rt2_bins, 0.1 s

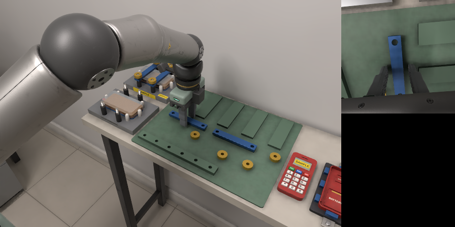R 628 -149 874, 0 0 -100, 100 1 0, 36. Base. Camera 98 -479 1439, 60 45 -66, 57 -82 -4

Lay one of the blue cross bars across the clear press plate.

0 128 128 128 128 128 128 227 128 128 128
